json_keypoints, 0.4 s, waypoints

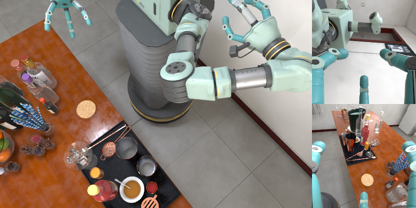R 432 -47 425, 39 83 -40, 78 -53 -33, 142, tips 0 -82 147, 71 41 147, -71 41 147. L 73 368 628, -19 -98 -6, 53 -15 84, 66, tips 0 41 147, 35 -20 147, -35 -20 147. Camera 539 601 1110, -23 -29 -93, -78 62 0
{"right": {"points": [384.7, -146.4, 472.7, 368.7, -4.0, 451.6, 495.2, -90.0, 397.9], "thumb": [0.0, -81.8, 146.7], "index": [70.7, 40.8, 146.7], "middle": [-70.7, 40.8, 146.7]}, "left": {"points": [95.5, 485.5, 635.6, 95.7, 361.3, 663.8, 50.6, 374.5, 592.3], "thumb": [0.0, 41.0, 146.7], "index": [35.2, -20.3, 146.5], "middle": [-35.4, -20.0, 146.9]}}

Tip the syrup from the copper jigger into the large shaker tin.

{"right": {"points": [384.1, -147.0, 472.9, 368.0, -4.6, 452.0, 494.6, -90.4, 398.4]}, "left": {"points": [161.7, 480.6, 581.7, 211.6, 369.0, 617.6, 160.5, 357.3, 549.5], "thumb": [0.0, 41.8, 146.1], "index": [35.6, -20.9, 147.0], "middle": [-35.6, -20.1, 147.0]}}
